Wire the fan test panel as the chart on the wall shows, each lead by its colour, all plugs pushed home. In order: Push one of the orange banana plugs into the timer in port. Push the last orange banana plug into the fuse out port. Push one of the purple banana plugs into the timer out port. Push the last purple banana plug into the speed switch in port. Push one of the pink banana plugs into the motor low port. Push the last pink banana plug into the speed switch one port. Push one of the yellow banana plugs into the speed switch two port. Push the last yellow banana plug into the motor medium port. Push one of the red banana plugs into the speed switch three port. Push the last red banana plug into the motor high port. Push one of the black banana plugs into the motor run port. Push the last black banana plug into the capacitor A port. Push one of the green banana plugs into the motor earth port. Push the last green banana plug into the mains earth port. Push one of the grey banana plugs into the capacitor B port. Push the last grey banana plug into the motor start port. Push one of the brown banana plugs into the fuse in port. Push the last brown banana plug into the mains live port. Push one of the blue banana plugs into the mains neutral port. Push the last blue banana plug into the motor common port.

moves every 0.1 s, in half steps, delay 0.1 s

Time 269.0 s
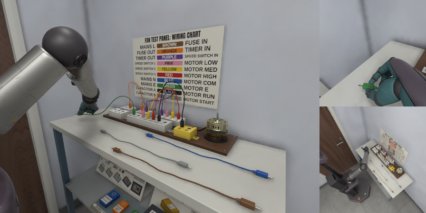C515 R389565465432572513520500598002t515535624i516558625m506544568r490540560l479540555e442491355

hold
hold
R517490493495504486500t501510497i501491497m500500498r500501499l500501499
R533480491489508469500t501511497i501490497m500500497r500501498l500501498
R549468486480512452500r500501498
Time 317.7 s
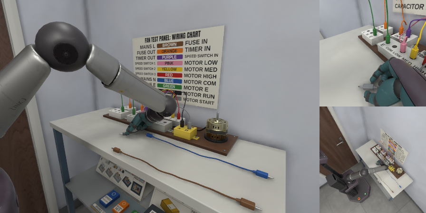C515 R465571414431572493490500599012t516528625i515566625m507543574r490540567l479539560e450492339

R495502508500474500500
R496502504500480500500
hold
R498500500
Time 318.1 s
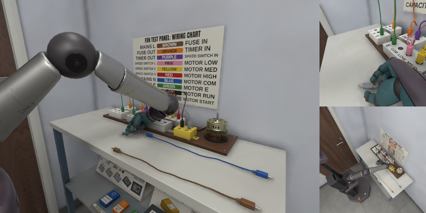C515 R465572415433572483476500597012t516528625i515566625m507543574r490540567l479539560e453496343

hold
hold
R500500500t500505500i500496500
R500502500
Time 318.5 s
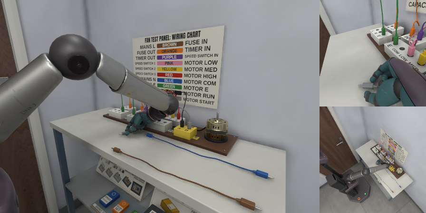C515 R465572415433572482474500597012t516528625i515566625m507543574r490540567l479539560e453497343

R498504500t499505500i500495500
Rt499505500i500495500
R498502498t499505500i500495500
Rt500505500i501495500
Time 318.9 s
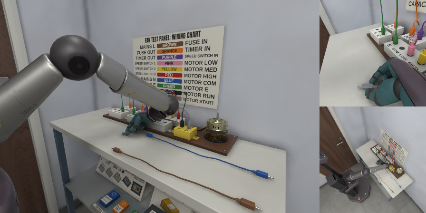C515 R465572415433572482474500597005t515533625i515562625m507543574r490540567l479539560e453497343

Rt501504499i501496499r500500499
R498496498t501510497i502490497m500500498r500500498l500501498
R500488500t501514495i502485495m500500497r500500497l501500497
R504476500t501515495i502485495m500500497r500500497l501501497
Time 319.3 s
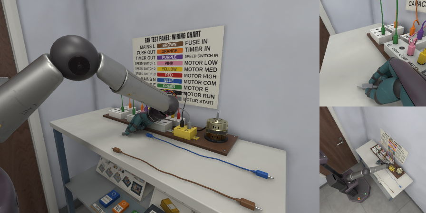C515 R465573415433572482474500597001t515536625i516560626m507543574r490540566l479539560e453497343

R508462501t500510497i501489497m500500497r500500497l501501497
R512454503t500507498i501493498m500500497r500500497
R510462503t500508497i501491497m500500497r500500497l500500498
Rt500507498i501492498m500500497r500500497l500500498
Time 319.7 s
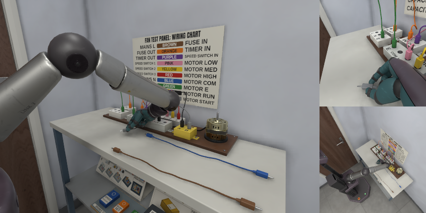C515 R466567415433572482474500597000t515536625i516559626m507544569r490540562l479540555e452496343

Rr500501498
hold
R498498498
hold
R502494496499504494500t501512496i502489496m500501499r499501499l500501500
